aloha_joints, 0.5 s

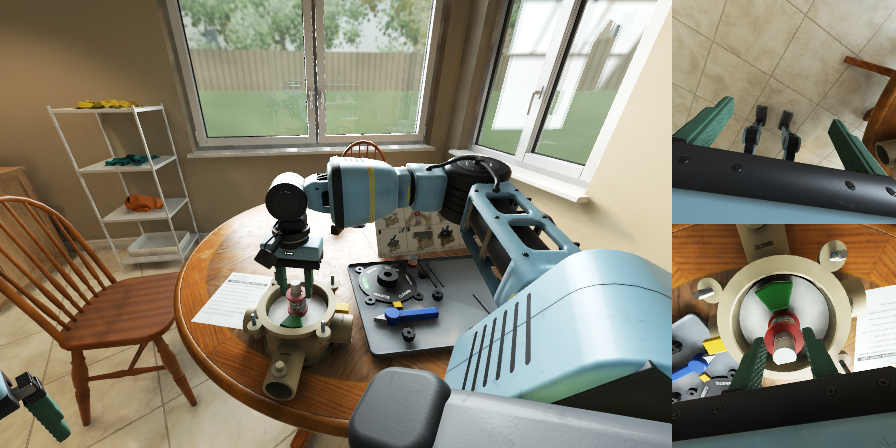R joints -35 114 68 105 99 -86 -79, 492 -379 900, 0 0 -100, 90 44 0, 42. L joints 126 14 -85 84 94 -96 70, 538 30 928, 0 0 -100, 0 -100 0, 110. Torso joints 339. Base. Head -56 27. Camera 187 -76 1270, 50 -74 -45, -83 -56 0
[2.203, 0.252, -1.484, 1.461, 1.635, -1.684, 1.217, 1.00, -0.620, 1.998, 1.182, 1.835, 1.724, -1.504, -1.372, 0.39, 0.339, 0.000, 0.000, 0.000, -0.978, 0.470]

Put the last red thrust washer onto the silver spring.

[2.203, 0.251, -1.485, 1.460, 1.635, -1.684, 1.216, 1.00, -0.632, 1.996, 1.170, 1.841, 1.711, -1.480, -1.369, 0.75, 0.339, 0.000, 0.000, 0.000, -0.979, 0.468]
